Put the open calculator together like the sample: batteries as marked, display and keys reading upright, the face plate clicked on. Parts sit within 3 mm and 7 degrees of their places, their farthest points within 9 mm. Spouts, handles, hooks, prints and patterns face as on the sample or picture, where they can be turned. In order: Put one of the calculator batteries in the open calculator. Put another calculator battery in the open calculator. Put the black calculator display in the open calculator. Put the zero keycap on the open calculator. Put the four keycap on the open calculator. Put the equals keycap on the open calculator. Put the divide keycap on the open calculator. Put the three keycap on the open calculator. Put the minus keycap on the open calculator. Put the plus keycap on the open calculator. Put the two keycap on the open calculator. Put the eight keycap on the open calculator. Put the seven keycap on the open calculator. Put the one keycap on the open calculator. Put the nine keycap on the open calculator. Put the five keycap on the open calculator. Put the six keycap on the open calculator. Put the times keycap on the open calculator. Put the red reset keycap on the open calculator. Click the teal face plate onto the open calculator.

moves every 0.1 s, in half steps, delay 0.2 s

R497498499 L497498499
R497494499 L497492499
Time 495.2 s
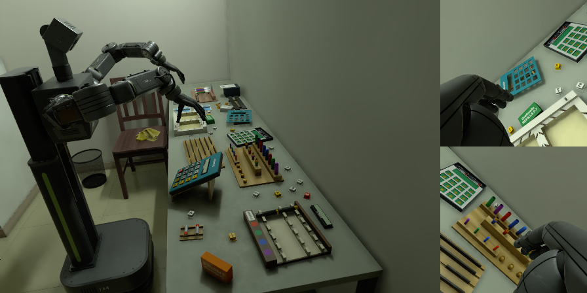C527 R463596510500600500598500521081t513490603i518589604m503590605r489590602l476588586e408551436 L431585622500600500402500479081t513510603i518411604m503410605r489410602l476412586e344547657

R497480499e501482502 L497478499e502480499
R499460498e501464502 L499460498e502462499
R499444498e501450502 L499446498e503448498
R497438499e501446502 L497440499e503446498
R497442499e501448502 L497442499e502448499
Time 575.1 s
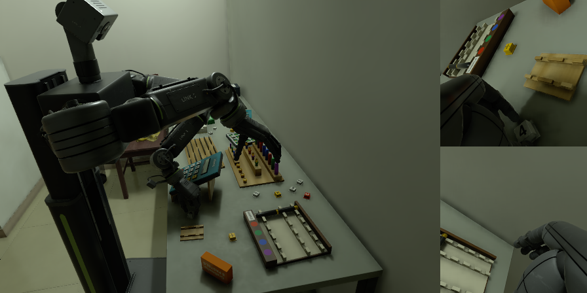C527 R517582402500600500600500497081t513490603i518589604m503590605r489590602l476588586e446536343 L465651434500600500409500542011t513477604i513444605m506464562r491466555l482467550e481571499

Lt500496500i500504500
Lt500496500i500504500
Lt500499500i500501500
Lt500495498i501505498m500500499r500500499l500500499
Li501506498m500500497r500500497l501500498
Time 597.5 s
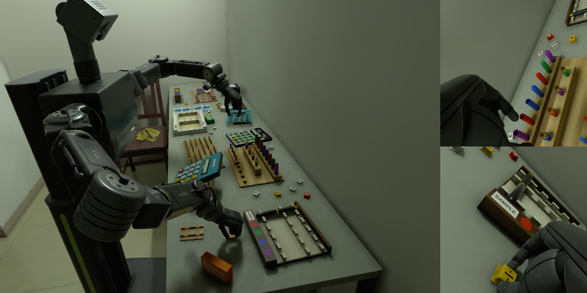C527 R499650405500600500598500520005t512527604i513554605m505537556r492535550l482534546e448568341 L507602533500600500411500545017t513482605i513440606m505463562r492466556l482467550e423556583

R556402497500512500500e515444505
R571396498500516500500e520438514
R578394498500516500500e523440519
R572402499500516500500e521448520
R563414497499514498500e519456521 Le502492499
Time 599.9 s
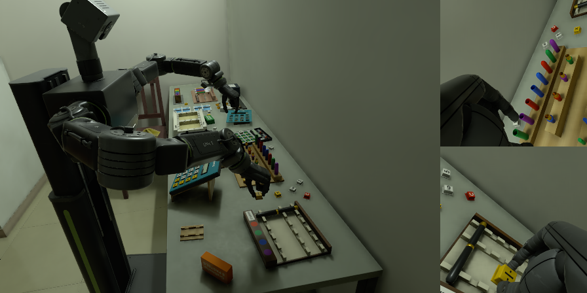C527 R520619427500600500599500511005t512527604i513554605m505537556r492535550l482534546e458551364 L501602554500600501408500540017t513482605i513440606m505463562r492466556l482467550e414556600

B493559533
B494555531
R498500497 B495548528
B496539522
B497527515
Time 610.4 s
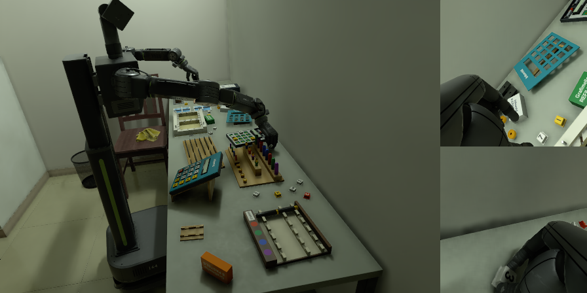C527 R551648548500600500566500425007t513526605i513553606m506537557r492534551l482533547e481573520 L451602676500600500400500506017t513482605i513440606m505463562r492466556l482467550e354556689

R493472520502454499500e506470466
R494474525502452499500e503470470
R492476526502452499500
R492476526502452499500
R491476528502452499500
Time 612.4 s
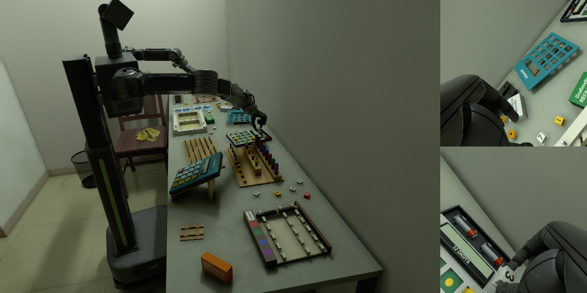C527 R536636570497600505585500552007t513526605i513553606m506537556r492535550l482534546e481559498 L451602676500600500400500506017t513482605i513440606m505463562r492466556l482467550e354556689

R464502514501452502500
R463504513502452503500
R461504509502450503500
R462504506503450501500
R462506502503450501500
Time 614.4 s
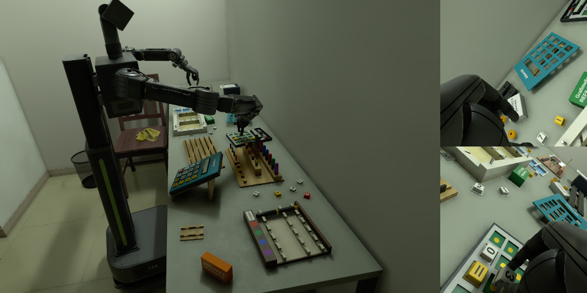C527 R515643573489599497470500595007t513526605i513553606m506537556r492535550l482534546e480576503 L451602676500600500400500506017t513482605i513440606m505463562r492466556l482467550e354556689

R498498497500500500500
hold
R500506496505498501500
R500518493514494503500
R500526493516494504500
R499526494
R500520496t500504499i501496499
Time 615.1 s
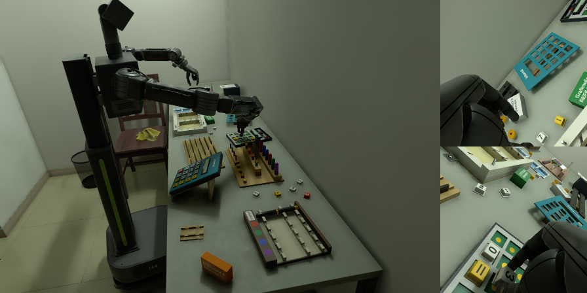C527 R516644573488599501468495595007t513526605i513553606m506537556r492535550l482534546e479579504 L451602676500600500400500506017t513482605i513440606m505463562r492466556l482467550e354556689

R502514499t500501500i500499500
Rt500499500i500501500
Rt500498500i499502500
Rt500498500i500502500
Rt500497500i500503500
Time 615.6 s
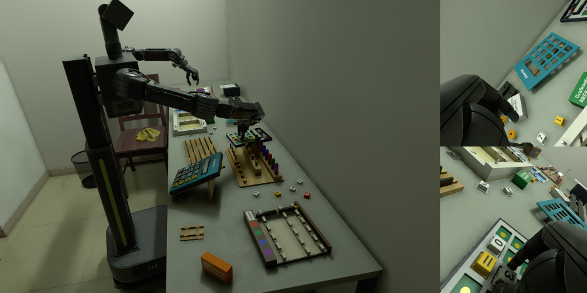C527 R516648572487599504467492594009t513524605i512555606m506537556r492535550l482534546e479582505 L451602676500600500400500506017t513482605i513440606m505463562r492466556l482467550e354556689

Rt500495500i500504500
Rt499494500
Rt499494500 L500498500
R498482492500506500500t499494500 L502504522500496500500
R496458486501514497500 L506512553500492500500
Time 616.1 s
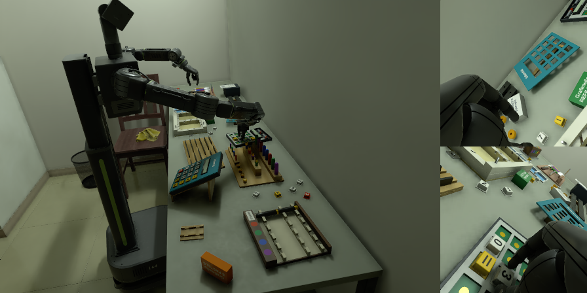C527 R516648573487599504467492594014t513522604i512559606m506537556r492535550l482534546e479582505 L451602676500600500400500506017t513482605i513440606m505463562r492466556l482467550e354556689

R495436468501528497500t500501500i500499499m500500503r500500502l500500501e496454423 L503522587500488500500
R492428447500538496500t500503500i500498499m500500505 L496528611500486500500
R488428428498546497500t500504500m500500505l500500502 L479532622502486499500
R485428423497548495500m500500502r500500502 L460536624502486499500
R485428420498550497500m500500502 L441536621502486499500
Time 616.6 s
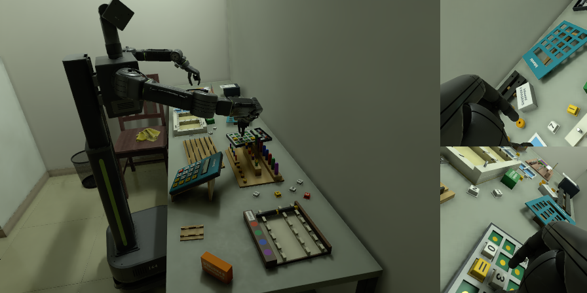C527 R516638567490599505483493598016t512519604i512558605m506536559r492535552l482534547e477573488 L452606691499600499400499500017t513482605i513440606m505463562r492466556l482467550e354557689

R485428423498550497500i500499500l500500501 L429538616502484499500
R485430423496548498500r500500502l500500501 L423536613502484499500
R486428422496548498500 L422536611503486501500
R486430422495548499500r500499502l501499502 L423536609503486501500
R486430422495550499500 L427534604503486501500
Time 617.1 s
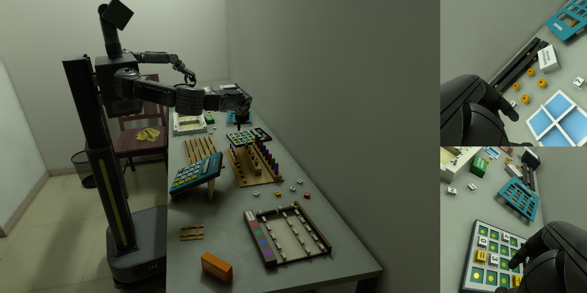C527 R513623550496600506519495598014t512521604i512558605m506536562r492535554l482534549e466562467 L439614716500600499401500489017t513482605i513440606m505463562r492466556l482467550e347560688

R487432424495550499500 L436530592502486499500
R488432426495550499500 L445526577500486500500
R489436430495550499500 L465516551500488500500
R490442436495548499500 L480508526
R494460455495536499500
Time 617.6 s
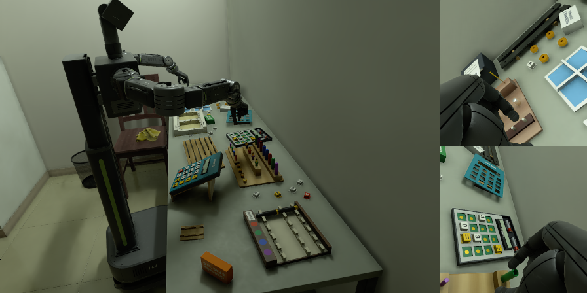C527 R510608534499600503553498585013t512521604i512558605m506536562r492534556l482533550e452558454 L426621737500600499402500479017t513482605i513440606m505463562r492466556l482467550e347561688

R496478474
hold
R499498498500502500500
R499500498
hold
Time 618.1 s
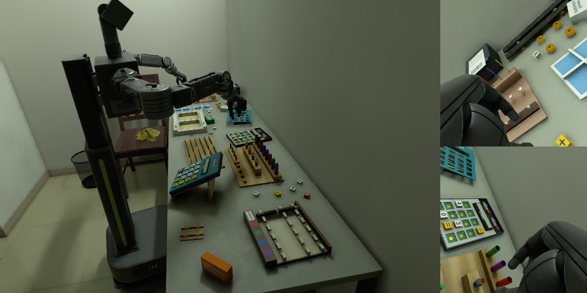C527 R510602527500600500569500572013t512521604i512558605m506536562r492534556l482533550e448558451 L424622739500600500403500477017t513482605i513440606m505463562r492466556l482467550e347561688

L505498492500506500500t500499500i500501500
L516504476497520499500
L530512457495534499500
L544518437493542500500
Re501502502 L555522423491546501500e547494509
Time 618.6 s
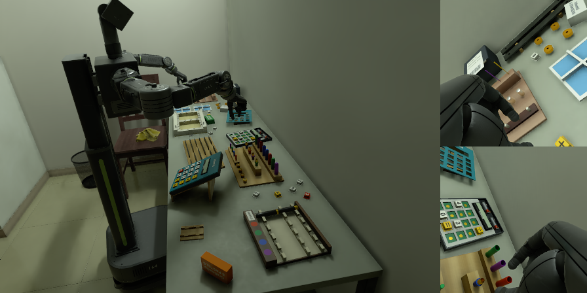C527 R509602527500600500569500572013t512521604i512558605m506536562r492534556l482533550e448558451 L427623736500600499401500486016t513481605i513441606m505463562r492466556l482467550e349561688

L561524415491546501500e553496511
Re499498503 L564524411491546501500e559496509
L564526411491546501500e563502509
L564526411489546502500e570502505
L562526412489546502500e579506504
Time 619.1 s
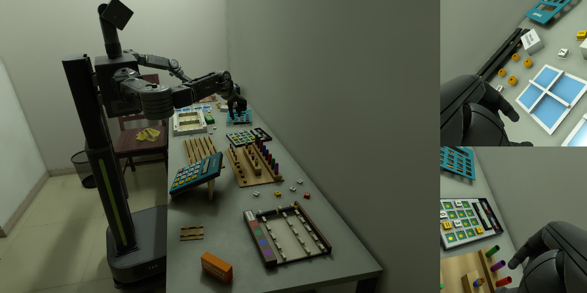C527 R510602527500600500569500572013t512521604i512558605m506536562r492534556l482533550e448558451 L438628720498600493401499516016t513481605i513441606m505463562r492466556l482467550e360560690

L564524411490546503500
L564524411492546502500
L564526411493546504500
L564526411493546504500
L564526411491546505500
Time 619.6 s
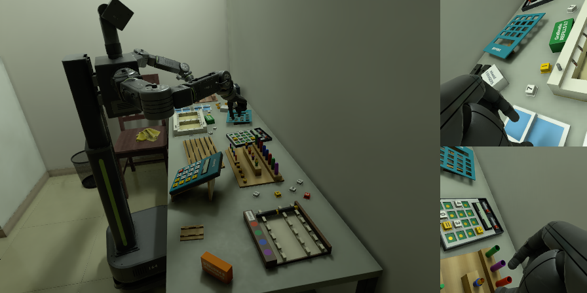C527 R510602527500600500569500572013t512521604i512558605m506536562r492534556l482533550e448558451 L452633702493599488413499549016t513481605i513441606m505463562r492466556l482467550e377562690

L564526411491546505500
L562526412493546504500
L557526420494546506500
L549526429494546506500
R497498499 L538530447495546508500
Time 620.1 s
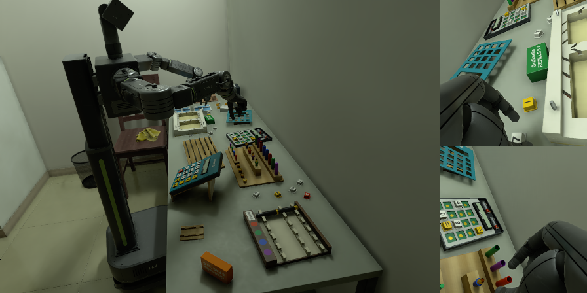C527 R510602527500600500569500572013t512521604i512558605m506536562r492534556l482533550e447558451 L465639683484598487434500575016t513481605i513441606m505463562r492466556l482467550e397568684

L525530464497540507500
L513520478
hold
hold
L496500500
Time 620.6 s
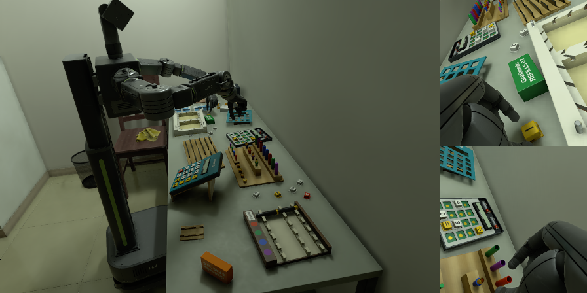C527 R510602527500600500569500572013t512521604i512558605m506536562r492534556l482533550e447558451 L472645674476597489457500590016t513481605i513441606m505463562r492466556l482467550e412575674

L496500500500500500500
L497500499
L496510493
L494524485500502500500
L491532485
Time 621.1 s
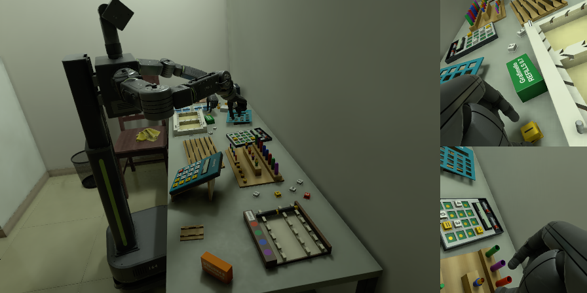C527 R510602527500600500569500572013t512521604i512558605m506536562r492534556l482533550e447558451 L472645674476597489458500591016t513481605i513441606m505463562r492466556l482467550e412575674

L494530490t500498500i500502500
L495522496t500495500i500506500
L497514499t500495500
Lt500495500i500506500
Lt500496500i501506500
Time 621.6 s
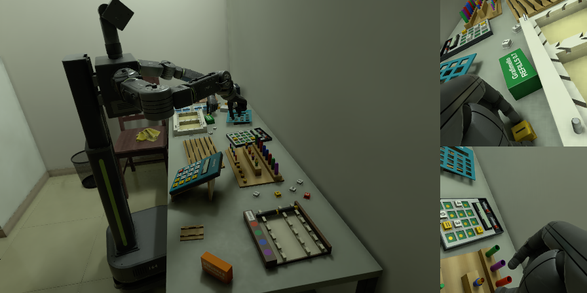C527 R510602527500600500569500572013t512521604i512558605m506536562r492534556l482533550e447558451 L471651671476596490459500591011t513478605i513444606m505463562r492466556l482467550e413579672

Lt500495500i501506500
Lt500496499i501504499l500500499
Lt500494498i500506497m500500498r500500498l500500498
Lm500500497
Lt500491498i501509498r500500497l500500498
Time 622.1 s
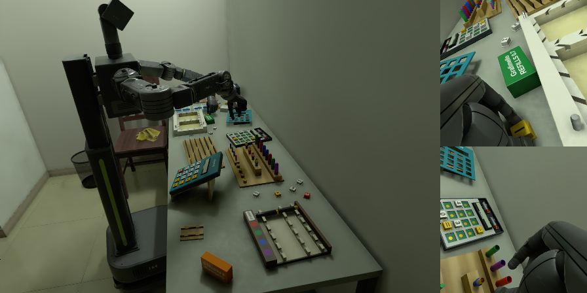C527 R510602527500600500569500572013t512521604i512558605m506536562r492534556l482533550e447558451 L471651672476597490459500591007t513475605i513448606m505463562r492466556l482467550e413579672

Lm500500497l501500498
L495498499
Lt501491498m500500497r500500498l500500498
hold
hold
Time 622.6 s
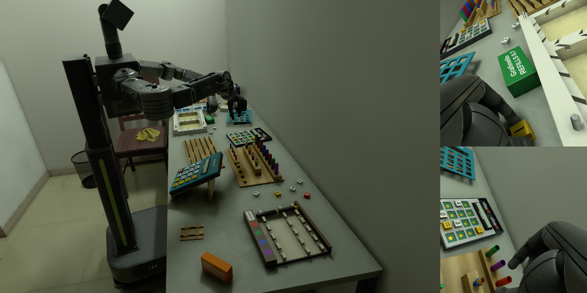C527 R510602527500600500569500572013t512521604i512558605m506536562r492534556l482533550e447558451 L471651671476597490459500591006t512475605i513449606m506463558r492467552l483467547e413579672

L499468498500494500500e490474515
L502438492500486500500r499499499l500499499e473450532
L512414470498474501500e462436541
L521414441497464502500e461440537
L536436411497460502500e476460521
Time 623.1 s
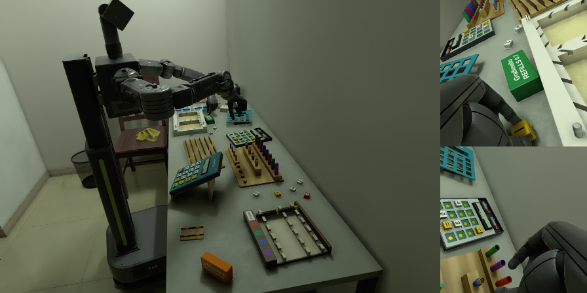C527 R510602527500600500569500572013t512521604i512558605m506536562r492534556l482533550e447558451 L471646671477597489454499589006t512475605i513449606m506463556r492466550l482467545e409572677

L547464391497458502500e492478507
L553486378497458502500
L554496372497456502500
L553498371497456502500
L553498371496456500500e552476469
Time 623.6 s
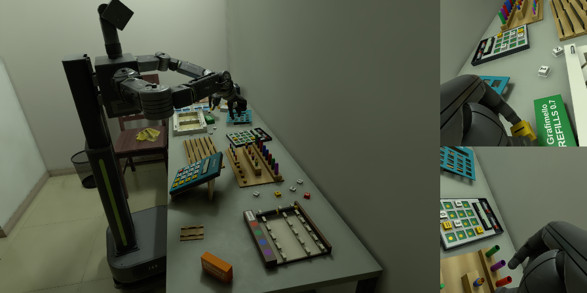C527 R510602527500600500569500572013t512521604i512558605m506536562r492534556l482533550e447558451 L480636651479596481431499572006t513474605i513449606m506463556r491466550l482466545e407566679

Re502496503 L553500371496456500500
L554500372497458499500
L554500372497458499500
L553500371497456499500
L555500370497456499500
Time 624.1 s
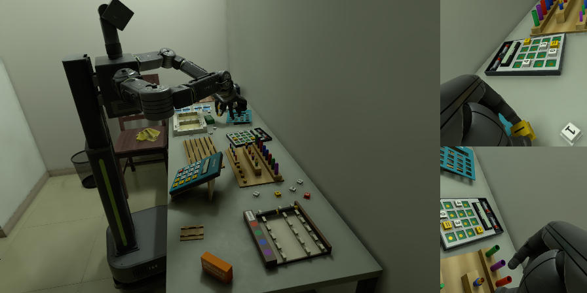C527 R510602527500600500569500572013t512521604i512558605m506536562r492534556l482533550e447558451 L493636620486595472410499544006t513474605i513449606m506463556r491466550l482466545e420558669

L552500376497458499500
L542498406499468498500
L526498434498478501500e545466399
L513500455499486503500e516506465
L512500465500488500500e505536504
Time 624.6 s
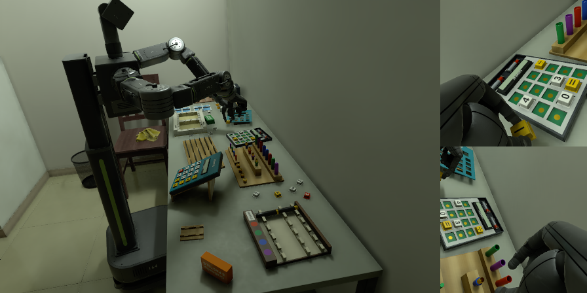C527 R510602526500600500569500572013t512521604i512558605m506536562r492534556l482533550e447558451 L503636598493594468402499520006t513474605i513449606m506463556r491466550l482466545e437543643

L517498469501486497500e501550521
L526494469500482493500
L525494467500482493500t502492498r500499499
L527496447500480496500e508558493
Re504502500 L534498417498472497500e517580469
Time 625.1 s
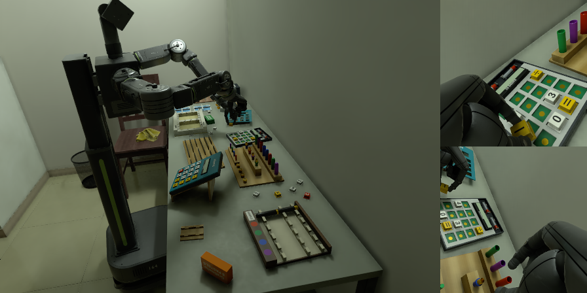C527 R510602527500600500569500572013t512521604i512558605m506536562r492534556l482533550e447558451 L506636590495594467401499511006t513474605i513449606m506463556r491466550l482466545e437550644

L543502393496462498500e522598443
L548506388496458498500e524598416
L539522405495456499500e517600411
L524542435495456499500e503602424
L510546466496464498500e496584446
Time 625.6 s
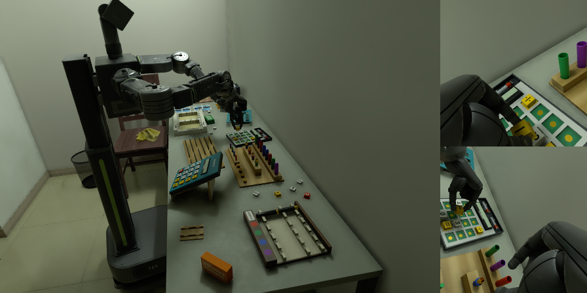C527 R510602526500600500569500572013t512521604i512558605m506536562r492534556l482533550e447558451 L516637569505594465401500485006t514475605i513449606m506463556r491465549l482466545e441568632

L502532487e497552467
L498514497e498522485
Le500508493
hold
L496498500500500500500
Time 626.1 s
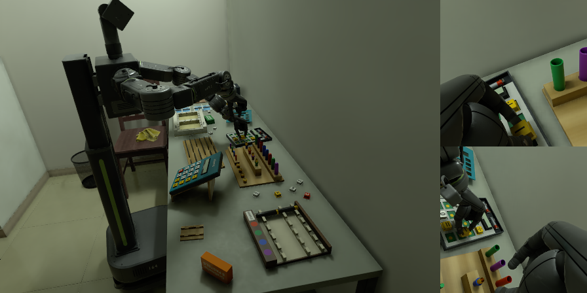C527 R510602527500600500569500572013t512521604i512558605m506536562r492534556l482533550e448558451 L518643565511593465405500470006t514475605i513449606m506463556r491465549l482466545e441579626

hold
L497500502
L500510504500502500500
L502518508500504500500e496522493
L501524506500504500500e493528492
L499522505t500494498i501506498e491530496
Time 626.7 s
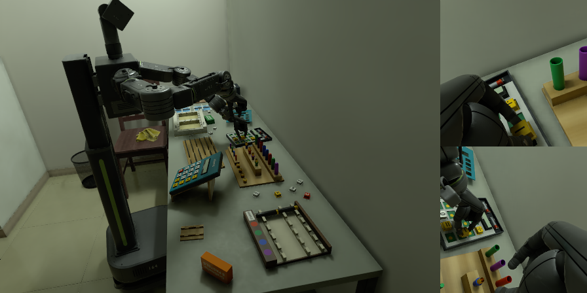C527 R510602527500600500569500572013t512521604i512558605m506536562r492534556l482533550e447558451 L518644565511593465405500470006t514475605i513449606m506463556r491465549l482466545e440580625

L496516505t500498500i500502500e492526498
L496510505t500501500i500499500e493520500
L496504505t500501500i500499500e496514498
Lt500502500i500498500
Lt500502500i499497500
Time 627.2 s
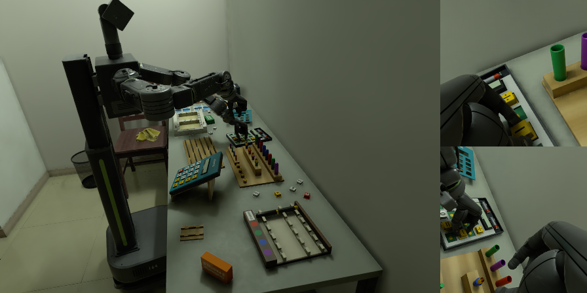C527 R510602527500600500569500572013t512521604i512558605m506536562r492534556l482533550e447558451 L518648566510593465404500472008t513476605i513448606m506463556r491465549l482466545e439585626

Lt500504499i499493499m500500501r500500501l500500501
Lm500501503r500500502l500501503
Lt499500499i499493499r500500503
L497484502i500498500m500501503l501501503
L493452504503500501500i500501500m500500502e497494518
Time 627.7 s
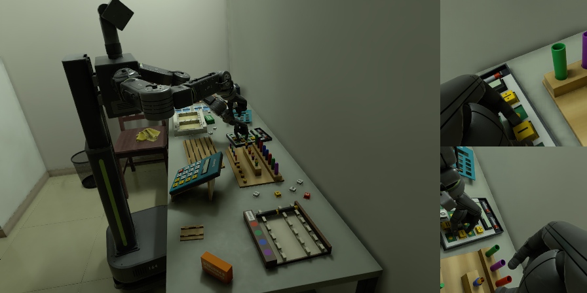C527 R510602527500600500569500572013t512521604i512558605m506536562r492534556l482533550e448558451 L518648566510593465404500471014t513480604i512442605m506464558r491465551l482467547e439585626

L486424520t500502500i500499500m500500502r500500502e496490540
L472412547505498501500l500500501
L455422578505498501500m500499502l500500501
L440446603507498503500r500500501l500500501
L432472620507498503500r500501501e452476619
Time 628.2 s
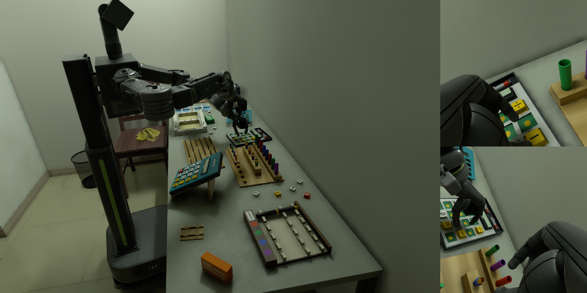C527 R510602527500600500569500572013t512521604i512558605m506536562r492534556l482533550e447558451 L514635573510594468404500471016t513481604i512440605m506464561r491465554l482467549e437582636

L428490626507496503500e441480616
L427498627507496503500e434482609
L427498627507496503500r500501501e427484601
L425498628507498503500e420482596
L425500628508498505500e414480590
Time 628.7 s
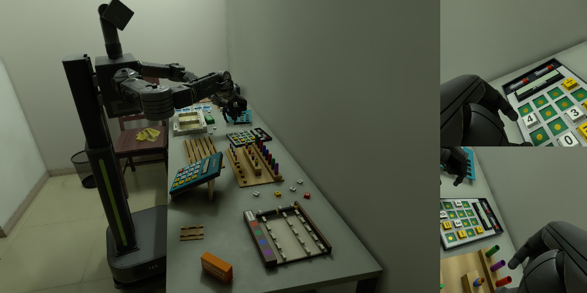C527 R510602527500600500569500572013t512521604i512558605m506536562r492534556l482533550e447558451 L502632596510595472405501468017t513481604i512440605m506464562r492466555l482467550e425578661

L425502628508498505500e407476586
L425502628508498505500
L425500628507496503500
L425500628507496503500
L425500628507496503500e393474552
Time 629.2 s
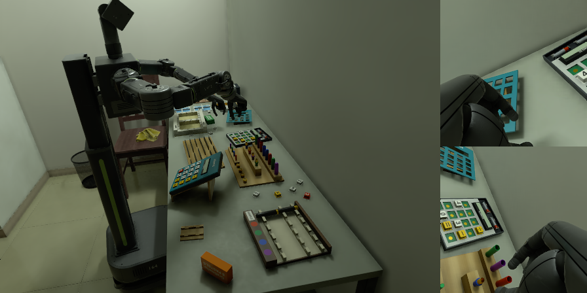C527 R510602527500600500569500572013t512521604i512558605m506536562r492534556l482533550e447558451 L487632623508597477406500467017t513481604i512440605m506464562r492467556l482467550e405574679

L427500627508498505500e394468544
L427498625508498505500
L427498625507498503500
L427498625507496503500
L427500627507496503500
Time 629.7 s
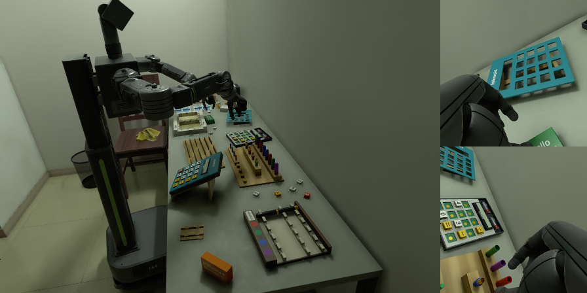C527 R510602527500600500569500572013t512521604i512558605m506536562r492534556l482533550e447558451 L472632650507598482406500465017t513481604i512440605m506464562r492467556l482467550e381568688

L427500627508496502500
L428498626508496502500
L427498625507496503500
L427498625508496505500
L427498625508498505500
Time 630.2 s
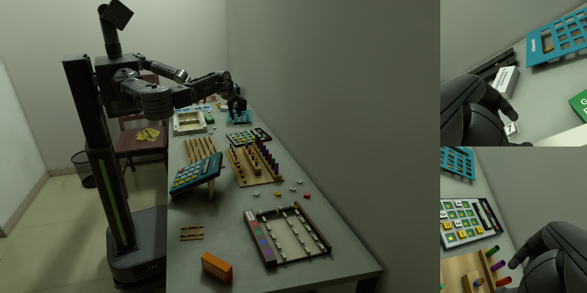C527 R509602527500600500569500572013t512521604i512558605m506536562r492534556l482533550e448558451 L455632680505599487408500462017t513481604i512440605m506464562r492467556l482467550e360565690

L428498626508498502500
L428498626508498502500
L428498626508496502500
L427498625507496503500
L427500625508496505500
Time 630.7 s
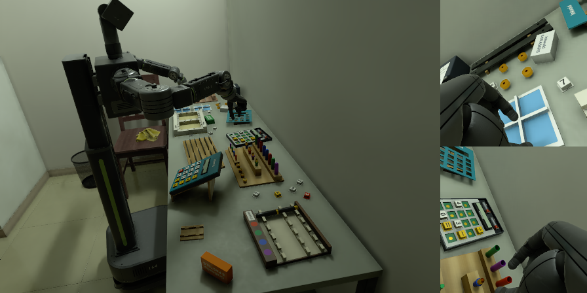C527 R509602527500600500569500572013t512521604i512558605m506536562r492534556l482533550e448558451 L442632705504600492408500460017t513481604i512440605m506464562r492467556l482467550e348562688

L430510618509496504500
L437530609
L449550586508498502500
L466568557508498502500
L482564529508498505500
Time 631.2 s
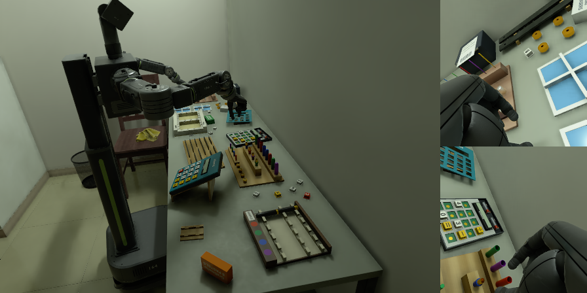C527 R509602527500600500569500572013t512521604i512558605m506536562r492534556l482533550e448558451 L426636732502600497409500458017t513481604i512440605m506464562r492467556l482467550e347563688

L493542511507498503500
hold
hold
L498498497500500500500
hold
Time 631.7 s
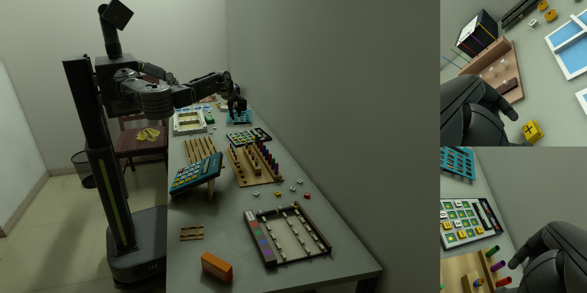C527 R510602527500600500569500572013t512521604i512558605m506536562r492534556l482533550e448558451 L424644736500600501410500457017t513481604i512440605m506464562r492467556l482467550e350565688

hold
L509516504
L516530507
L516538507
L507532503t500498500i500502500
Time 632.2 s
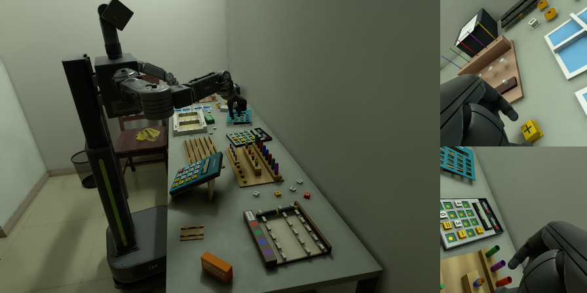C527 R509602527500600500569500572013t512521604i512558605m506536562r492534556l482533550e448558451 L426647736500600500410500457017t513481604i512440605m506464562r492467556l482467550e353566689

L500520500t500496500i500504500
L499510498
L499504498t500496500i500504500
Li500504500
Lt500497500i500504500
